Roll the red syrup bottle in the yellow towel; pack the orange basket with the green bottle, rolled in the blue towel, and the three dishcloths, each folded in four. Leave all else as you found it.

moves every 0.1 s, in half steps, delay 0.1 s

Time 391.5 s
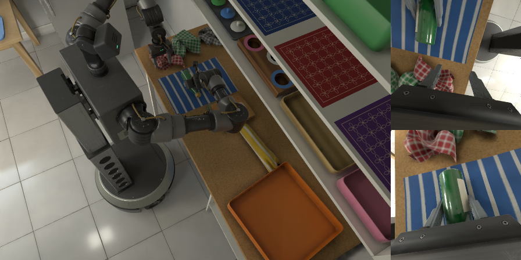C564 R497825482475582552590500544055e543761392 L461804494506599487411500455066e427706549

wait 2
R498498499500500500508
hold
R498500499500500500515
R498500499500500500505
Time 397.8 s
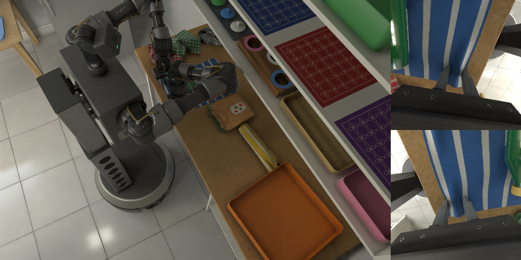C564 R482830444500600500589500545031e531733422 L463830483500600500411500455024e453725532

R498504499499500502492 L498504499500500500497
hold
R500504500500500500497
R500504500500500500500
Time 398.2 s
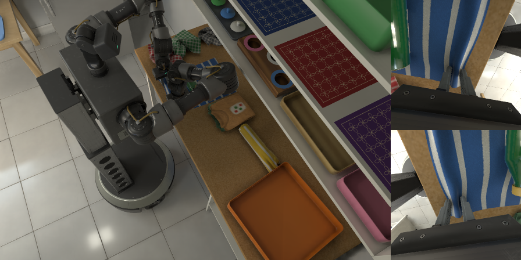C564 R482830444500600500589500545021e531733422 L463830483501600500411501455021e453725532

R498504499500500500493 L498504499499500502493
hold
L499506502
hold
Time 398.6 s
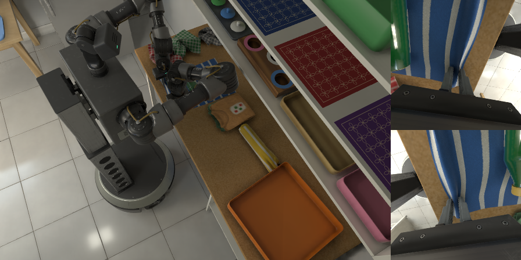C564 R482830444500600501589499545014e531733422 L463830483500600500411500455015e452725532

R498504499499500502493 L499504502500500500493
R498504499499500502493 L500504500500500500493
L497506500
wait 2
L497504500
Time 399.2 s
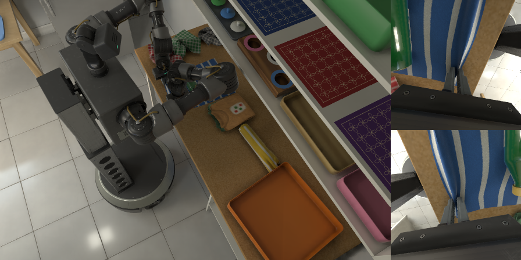C564 R482830444500600500589500545009e531733422 L463830483501600500411501455008e452726532

hold
hold
hold
L497506500
hold
hold
L497504500
hold
hold
L497506500
hold
hold
L497504500
hold
hold
L497506500
hold
hold
L497504500
hold
hold
L497506500
hold
hold
hold
R501506498 L497504500
hold
R500504497
L498506499
hold
hold
hold
L497504500
hold
hold
L497506500
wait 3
R498506499 L497504500
hold
hold
R500504497 L498506499
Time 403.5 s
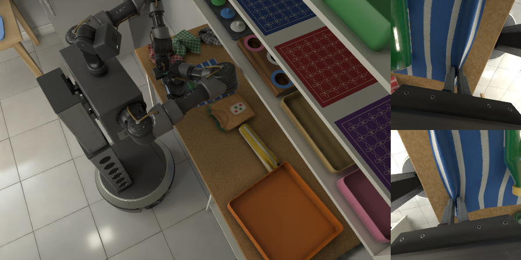C564 R482830444500600500589500545009e531733422 L463830483501600500411501455008e452726532

hold
hold
L497504500
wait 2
R502500501 L500500500
R503494502 L500492500
R506484505 L504484501
R509474504 L506476502502500501500
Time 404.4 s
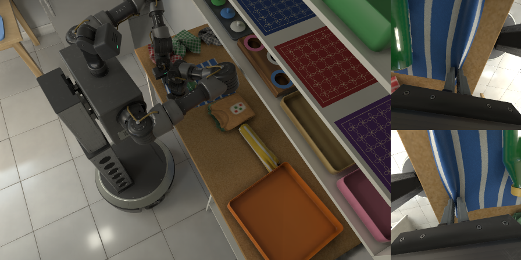C564 R483829444500600500589500545009e531732422 L463829483500600500411500455006e452725532

R511470506 L509470502500500503495
R512466507498502499500 L510466503
R514464508 L514464505
R514464508 L512466507
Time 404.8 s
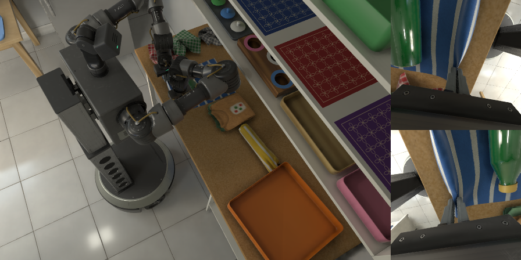C564 R485822446500600499590500544009e532725419 L465822484499600500411499455002e450719532

R514466508 L515464506
R514466508 L515466506
R518468509 L518466509
R520470510 L520470510
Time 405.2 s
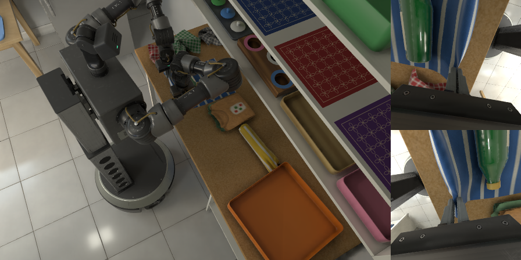C564 R488816447500600499590500544009e532721417 L468816485499600500411499455002e449714533

R522472511 L523472512
R525474514 L524476511
R528478513 L528478513e494478495
R529478514 L529478514
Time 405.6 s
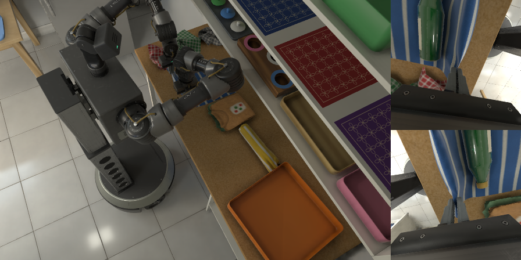C564 R493811450500600499590500544009e533716413 L472811488499600500411499455002e447710533

R529482514 L529482514
R531486516 L531486516
R532492517e503492490 L532492517
R535494516e502492491 L535496516
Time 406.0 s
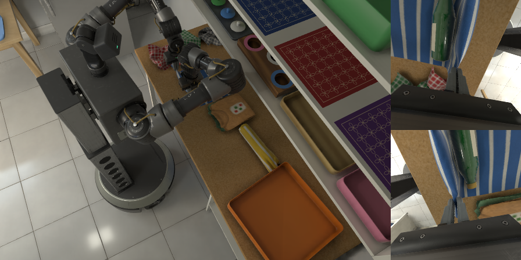C564 R499807453500600499590500544009e534713409 L479807491499600500411499455002e446707532

R535498516e503496492 L535498516
R535500516e504502495 L535500516
R532506517e504508498 L532506517
R532510517e503508500 L531510516
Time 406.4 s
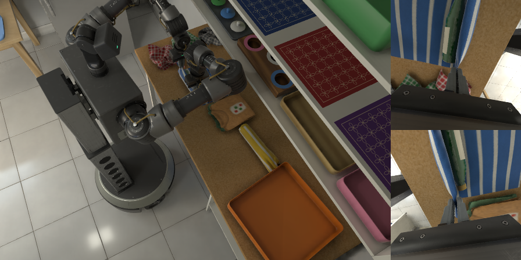C564 R506807456500600499590500544009e534713409 L486807494499600500411499455002e447708532

R531516516 L531516516
R529520514 L529520514
R524526511 L524526511
R520528510 L520528510
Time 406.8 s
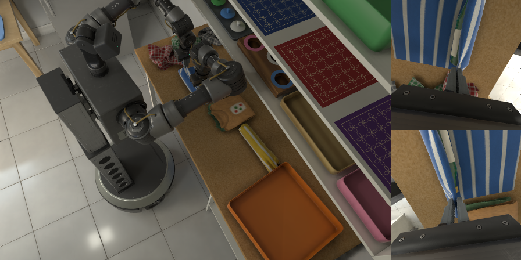C564 R512810459500600499590500544009e535716409 L492810497499600500411499455002e449711530

R517528508 L517530508
R512526507 L512526507
R511518506 L511518506
R511510506 L511510506
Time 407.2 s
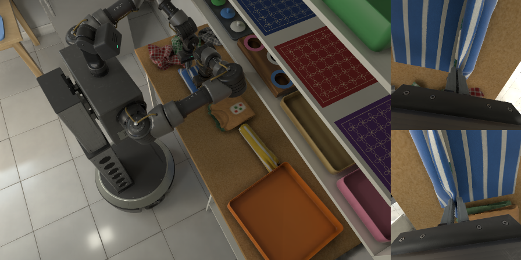C564 R515816461500600499590500544009e535721410 L495816499499600500411499455002e452716530

L508504503
hold
hold
hold
R500500500
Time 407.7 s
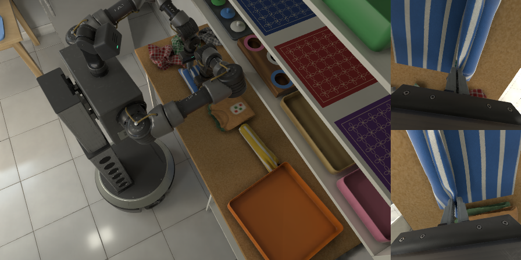C564 R516817461500600499590500544009e535721410 L496817499499600500411499455002e452716529

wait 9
R503502502502498501500 L503502502501502498500
R509506504 L509506504500502497500
R511510506 L511512506
R511512506500500500514 L511514506500500500520
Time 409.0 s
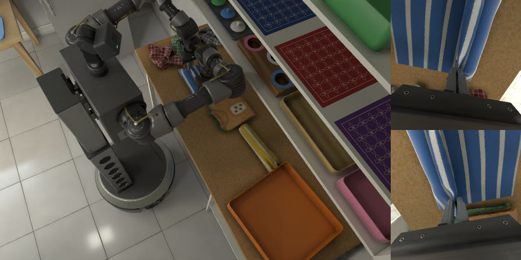C564 R517817462500600500589500545009e536722410 L497817500500600500410500456002e452717529

R511510506 L511512506
R512506507500500500518 L509510504500500500524
R512500507 L509510504
R512498507 L509510504
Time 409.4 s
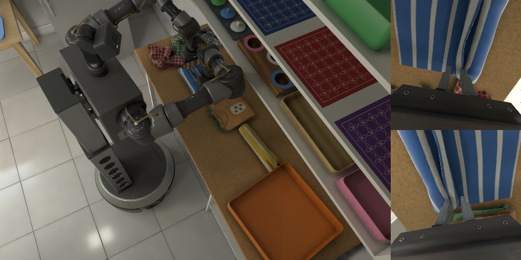C564 R519819463500600500589500545027e536723411 L500818501500600500410500456026e453718529

R511492506 L508504503
R506486505 L504494501
R502478501 L501482498
R496470499501500498503 L497472498500500500503
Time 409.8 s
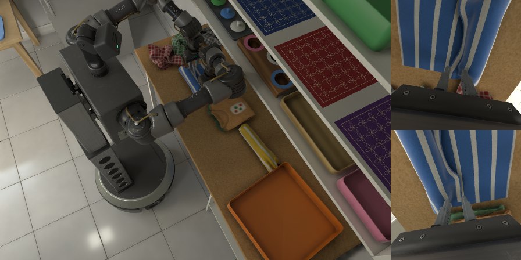C564 R521817464500600500589500545027e536722410 L501817502500600500410500456026e453717528

R488464493 L486464495e490470500
R478462489500500500500 L477462490e485464504
R470466483 L468466483
R463472480e495476494 L462472481
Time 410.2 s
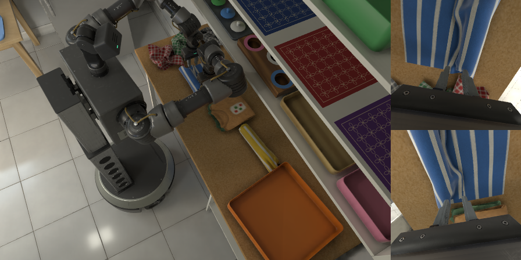C564 R519811463500600500589500545030e535718409 L499811501500600500410500456029e451713528

R460482480e495476494 L462480481
R463486482e495482496 L465486484
R476494489e498494499 L477494488
hold
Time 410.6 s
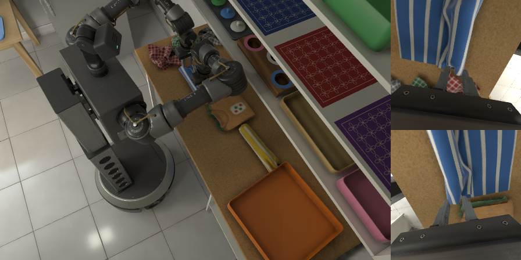C564 R512807459500600500589500545030e535713408 L492807497500600500410500456029e448709531

hold
hold
hold
hold
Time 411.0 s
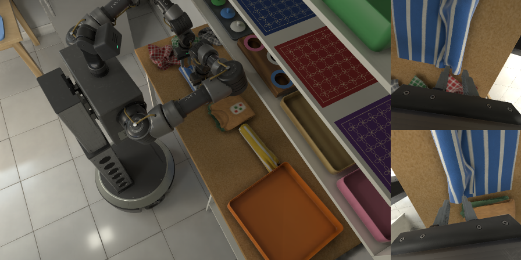C564 R511807459500600500589500545030e534713407 L491807497500600500410500456029e448708531

R491500506503500502500 L495496506500500500504
R480502513508500503503 L494490515500500500511
R467504520512500507500 L488484526
R460504527517500508503 L484480535500500500509
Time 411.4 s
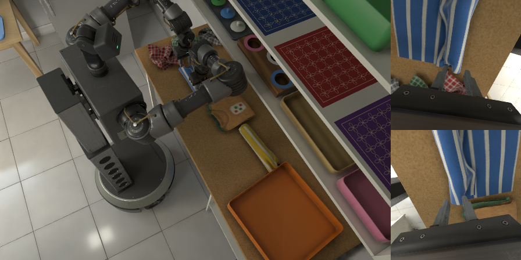C564 R509807460499600503589500545032e535714407 L490806498500600500410500456040e447708532

R453504532520500510500 L479476542
R449506534522500511500 L478474549500500500508
R452508534523500512500 L476472552
R459510532525500514503 L473474555502500501509e457476528
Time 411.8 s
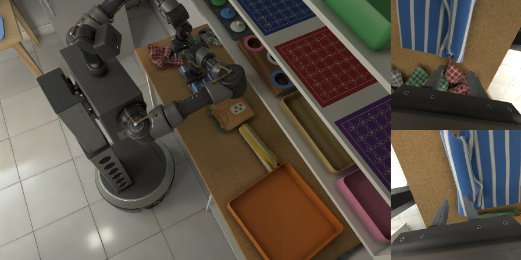C564 R500808466492599515589500545035e536718407 L486801506500600500410500456057e440705537

R469508532525500514500 L473474555e456476525
R477508528523498512500 L475474556502502501511e456480525
R484510525518500509500 L474474561502502501500e458484523
R488510523515500506500 L473474562506504502510e460480517
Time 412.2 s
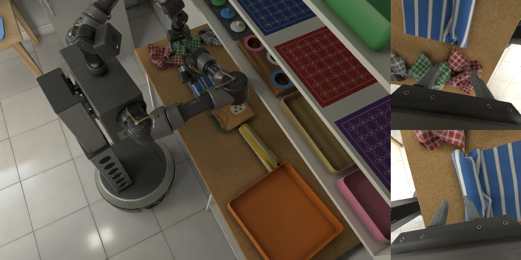C564 R493810473483593532589500546038e540728403 L481795518500600500410500457077e429700544

R490512523511500506500 L472476567508504503500e462480514
R491512518511500506500 L471476566508504503510e463482512
R494512515511500506500 L472476567506504502500e463482512
R494514515511500506500 L471476568508504503508
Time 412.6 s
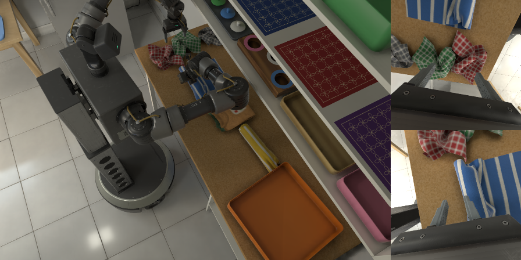C564 R491812477479589540589500546038e541733402 L475791532498600505409500459098e421696547

R496514512511500506500 L472478567508504503500
R496512509509500504500 L475482559505504504504
R498508506508500503500 L481486546503504502500
R498506503 L485488534
